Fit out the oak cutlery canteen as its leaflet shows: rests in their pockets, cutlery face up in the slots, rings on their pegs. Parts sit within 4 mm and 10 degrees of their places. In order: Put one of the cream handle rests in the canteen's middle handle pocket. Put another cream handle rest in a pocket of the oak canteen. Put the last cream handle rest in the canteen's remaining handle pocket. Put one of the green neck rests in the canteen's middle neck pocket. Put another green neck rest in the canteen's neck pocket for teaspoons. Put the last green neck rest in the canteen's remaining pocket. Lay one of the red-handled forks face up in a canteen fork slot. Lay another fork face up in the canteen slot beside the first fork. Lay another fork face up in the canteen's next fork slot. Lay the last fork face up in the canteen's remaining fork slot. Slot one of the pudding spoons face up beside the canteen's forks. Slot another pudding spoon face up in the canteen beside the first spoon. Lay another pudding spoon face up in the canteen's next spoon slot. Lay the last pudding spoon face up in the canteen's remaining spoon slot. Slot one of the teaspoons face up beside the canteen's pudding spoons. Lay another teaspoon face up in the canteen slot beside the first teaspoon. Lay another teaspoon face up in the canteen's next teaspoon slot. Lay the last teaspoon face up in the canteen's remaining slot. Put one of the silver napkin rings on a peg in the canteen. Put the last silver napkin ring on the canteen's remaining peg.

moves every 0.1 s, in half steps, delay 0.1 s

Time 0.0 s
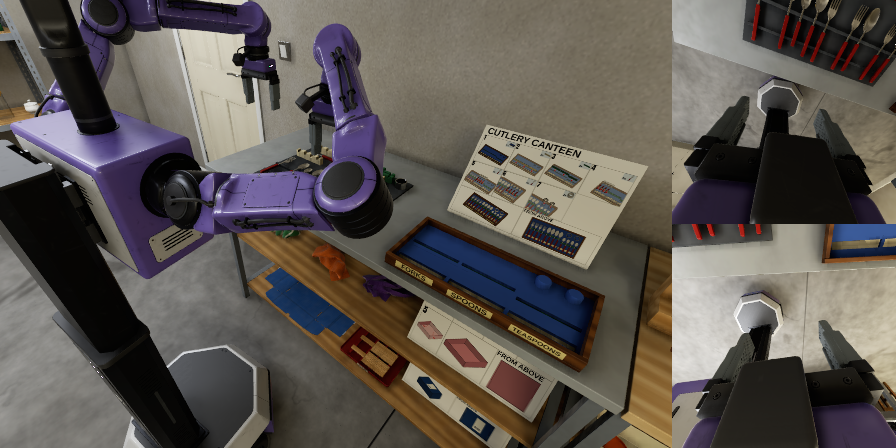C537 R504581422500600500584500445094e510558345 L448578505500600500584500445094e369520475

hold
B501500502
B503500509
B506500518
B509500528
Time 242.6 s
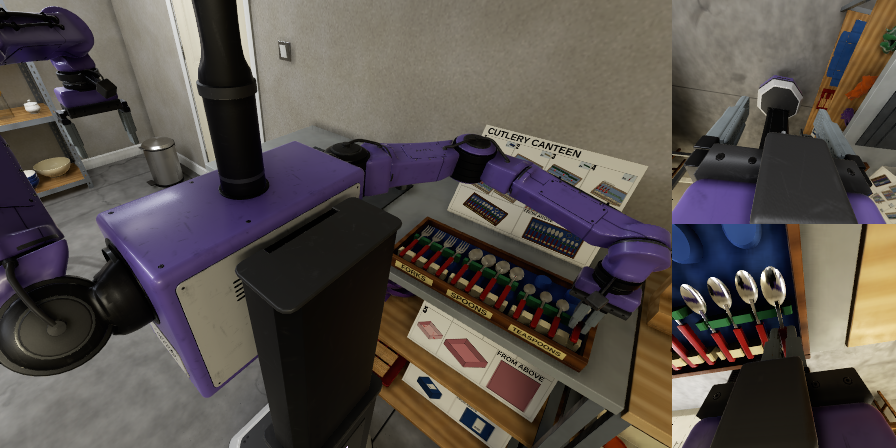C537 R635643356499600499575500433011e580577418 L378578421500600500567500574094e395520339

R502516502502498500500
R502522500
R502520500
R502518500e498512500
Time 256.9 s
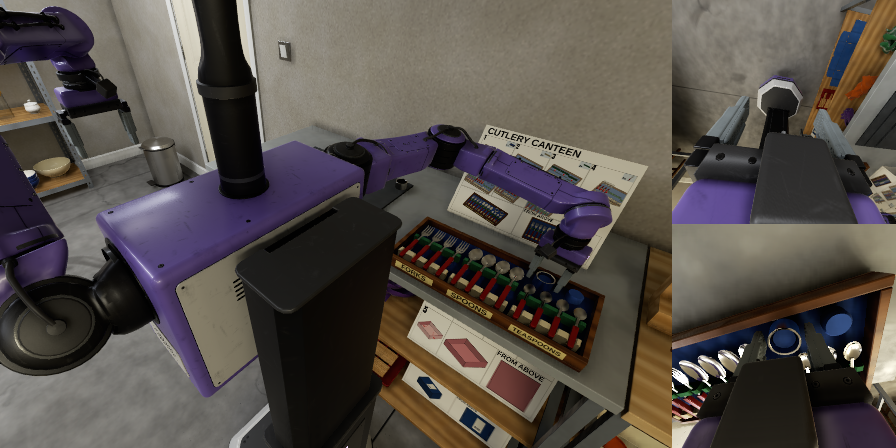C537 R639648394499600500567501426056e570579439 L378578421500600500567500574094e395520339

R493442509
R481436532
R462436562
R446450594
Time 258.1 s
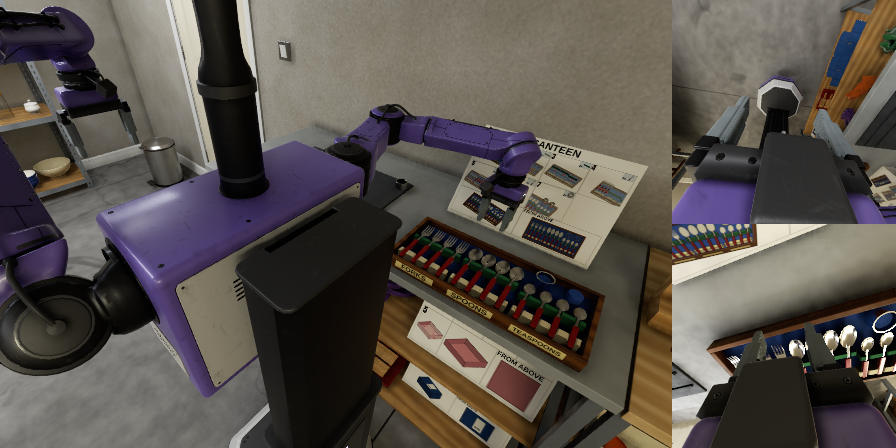C537 R614633437500600500567500426056e538576466 L378578421500600500567500574094e395520339

R426502621
R428500620e405492518
R428500620
R428500620
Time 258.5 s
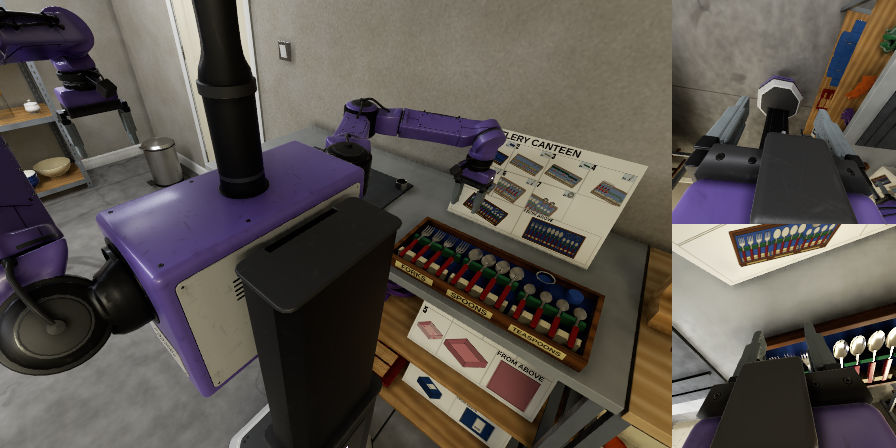C537 R602633458500600500567500426056e521574471 L378578421500600500567500574094e395519339

R429500622e426486502
R429500622e434490499
R429498622e437496497
R428500620
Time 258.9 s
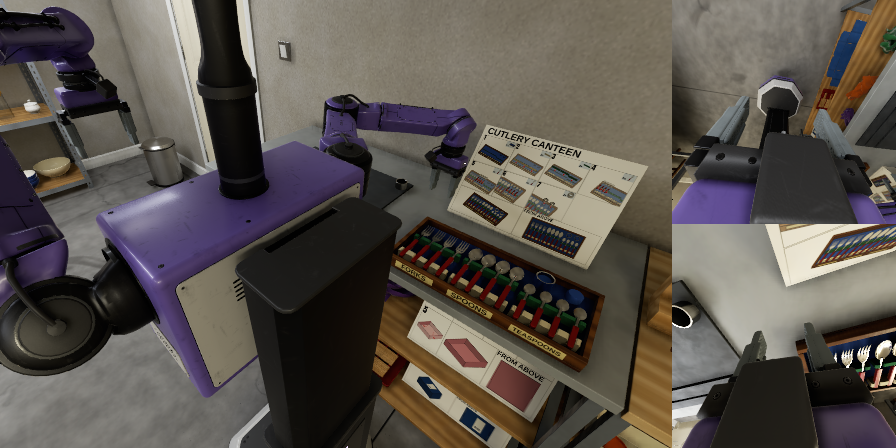C537 R589633479500600500567500426056e507573471 L378578421500600500567500574094e395520339

R428502620
R430508620502502500500e467494495
R430514620e475500497
R435524610e484510498
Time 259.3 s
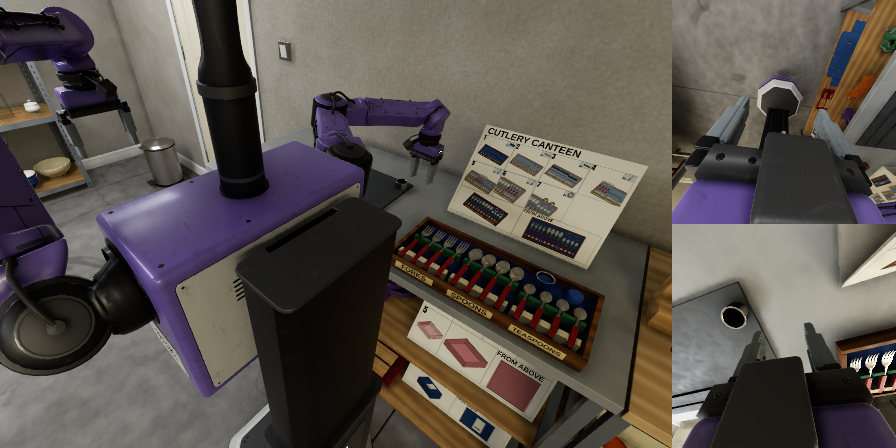C537 R577634500500600500566500425056e499571471 L378578421500600500567500574094e395520339

R446536592e494520501
R461544567e500526502
R478542539e500522500
R490532517
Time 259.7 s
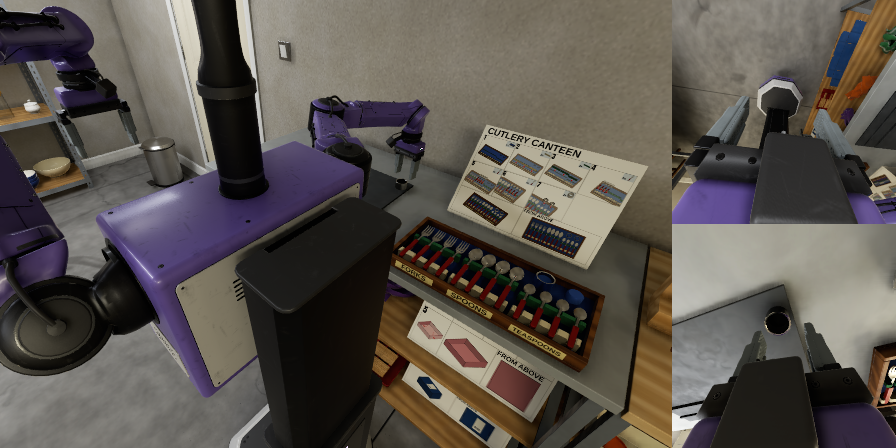C537 R568640515500600500566500425056e497574470 L378578422500600500567500574094e395520339

R498516504
hold
hold
hold
R500508500
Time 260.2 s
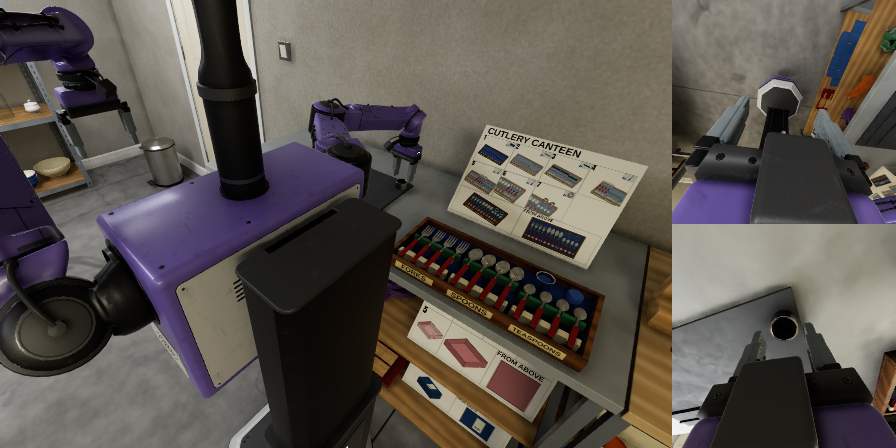C537 R567643516500600500566500425056e498576471 L378578421500600500567500574094e395520339

R500518500
R500530500
R500536498
R500532500
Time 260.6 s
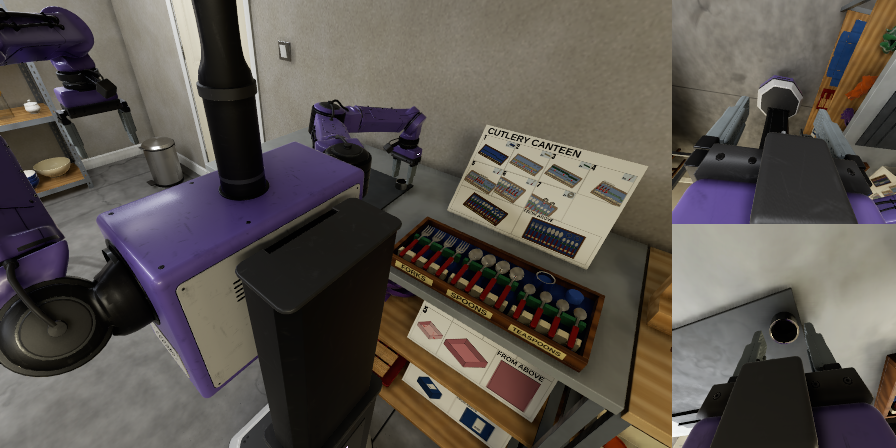C537 R567646516500600500566500425056e498577471 L378578421500600500567500574094e395520339

R500522500
R500512500
hold
hold
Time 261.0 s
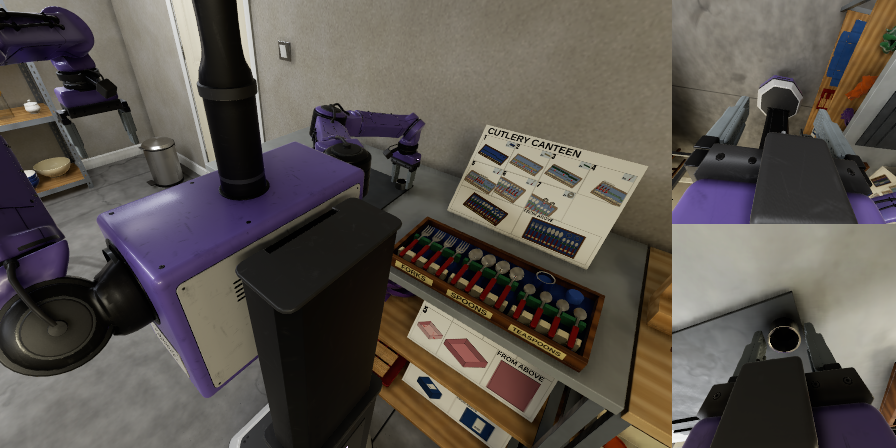C537 R567650516500600500566500425056e499579471 L378578421500600500567500574094e395520339

hold
R500498500500500500460
R498498500500500500460
R498498500500500500460
